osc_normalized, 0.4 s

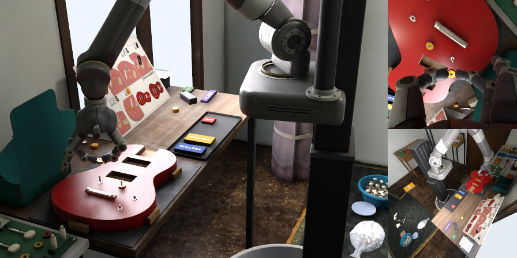R 545 275 116, 6 1 -100, 93 35 6, 13, tips 0 -20 158, 30 96 176, 0 16 160, -30 95 176. Base. Camera -62 1448 855, 24 -86 -45, -97 -25 -3

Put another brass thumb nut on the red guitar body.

[0.008, 0.082, -0.137, -0.024, 0.074, 0.095, 1.00, 0.000, 0.000, 0.000, 0.000, 0.000, 0.000, 0.000, 0.000, 0.000, 0.000, 0.000, 0.000, 0.000, 0.000, 0.000]
